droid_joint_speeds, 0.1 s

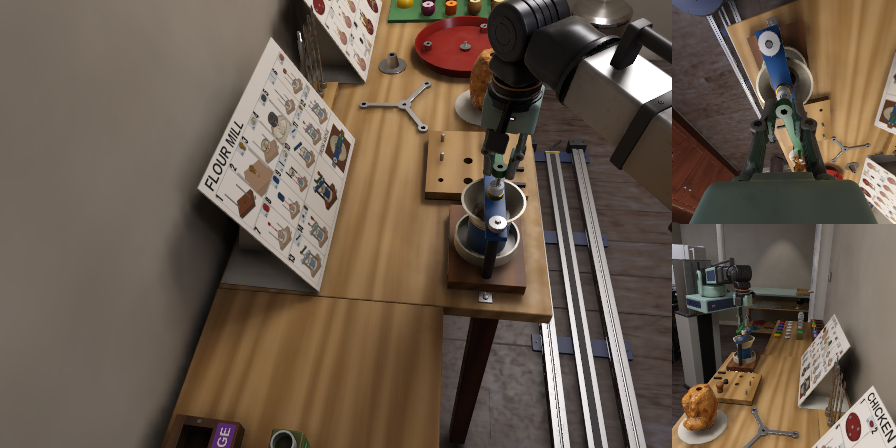R joints 22 96 67 67 0 -97 -130, 595 -223 223, 0 1 -100, 95 31 0, 20. Torso joints 695. Camera 377 333 779, 48 -44 -76, -76 -64 -11

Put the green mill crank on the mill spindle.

[-0.01, -0.06, -0.001, -0.001, 0.00, 0.06, 0.01, 0.89, 0.000]
